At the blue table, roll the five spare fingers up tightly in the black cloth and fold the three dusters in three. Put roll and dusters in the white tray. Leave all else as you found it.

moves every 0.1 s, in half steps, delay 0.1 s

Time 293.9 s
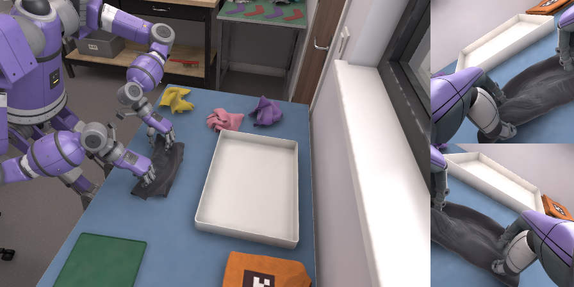C544 R445680396505599510597497476018t515524625i521561626m504554625r487550622e350648371 L454680433501599489403504523035t516490625i521439626m503442626r487443622e449614515

R500496500t501515497i499492498m500497498r500502500 L500494500t499490499i500504499m501504498r500503499
Rt500505500i500498500m500500499 Lt500473496i499513496m500508496r500502499
Rt500506500i500495500m500501500r500503500 Lt501459490i499520492m500512493
Rt500503501i500497501 Lt502453485i499522490m501516492r501504499
Rt500505500i500495500 Lt502467487i499515494m501513495r501506497
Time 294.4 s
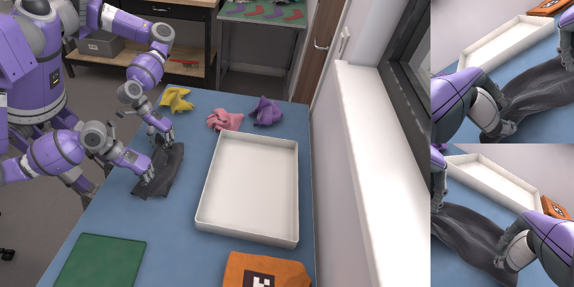C544 R445679396505599510597497476006t515532624i521557625m504550625r487550622e350648371 L455679433501599489403504523009t517473623i520451622m504447625r487447622e449614515

Rt500506500i500495499 Li499515494m501508498r501505498
Rt500506500 Lt502474488i499517493m501509497r501504498
Rt500505500 Lt502471487i498519492m501510497
Rt500505499m500499500 Lt502470486i498520491m500510496
Rt502518493i499490496m501495498 Lt502468485i498521490
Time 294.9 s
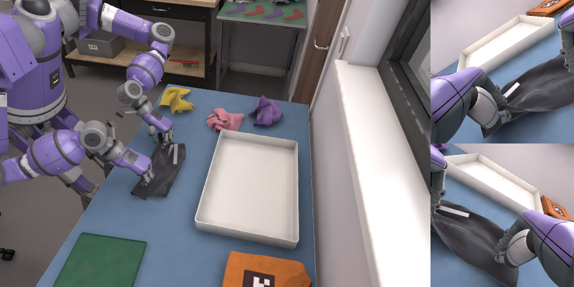C544 R445679396505599510597497476000t515539625i521551625m504550625r487551622e350648371 L455679433501599489403504523000t517466622i521453624m505456624r489454619e449614515

Rt503524489i498485494m501493497 Lt503466484i498521489
Rt502514494i499490496m500497498
Rt501504498i502495498m500500499 Lt503465483
Rt501501499i503497499m500501500
Rt501499500i501501500m500503501r500502500
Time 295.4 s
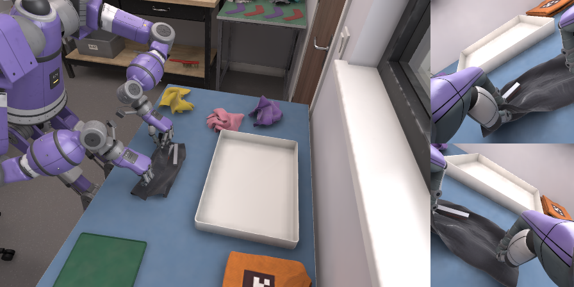C544 R445679396505599510597497476000t514542623i520551625m504549624r487551622e350648371 L455679433501599489403504523000t517466623i521454624m505457624r489454619e449614515

Rt500496500i500504500m500505501r500504500
Rt500495500i500505500m500506500r500505500
Rm500504500r500504500
Rt500498501
Rt500495501i500505500m500505500r500506500
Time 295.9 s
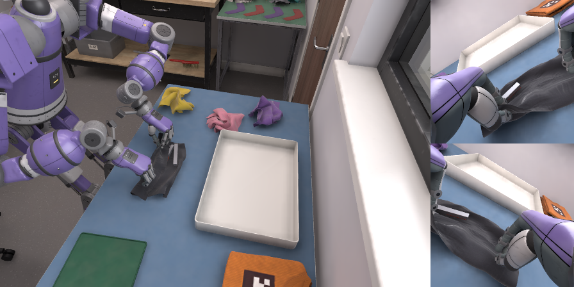C544 R445679396505599510597497476003t514537623i521556625m504555625r487556621e350648371 L455679433501599489403504523000t517466623i521454624m505457624r489454619e449614515

R498500501m500505500r500505500
R496502501t501497500m500505500r500504500
Rt501494500i500507500m500507500r500507500
R496504501499500498500t500497500i500503500m500504500r500503500
Rt500493500i500508500m500507500r500507500
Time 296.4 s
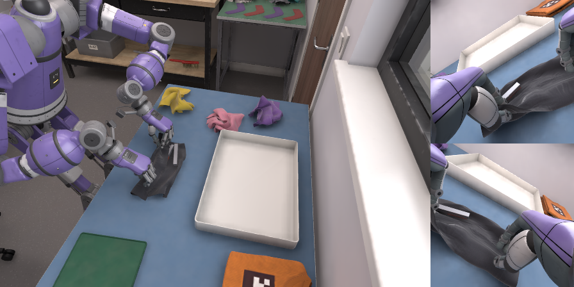C544 R445679396505599510597497476016t515532624i521562625m504562625r487563621e349648371 L455679433501599489403504523000t517466623i521454624m505457624r489454619e449614515

R496504499t500497500i500503500m500503500r500503500
Rt500492500i500507500m500507500r500508500
R498504501t500497500i500502500m500502500r500503500
R498504501t500493500i500507500m500507500r500507500
R496504501t500497500i500503500m500503500r500502500
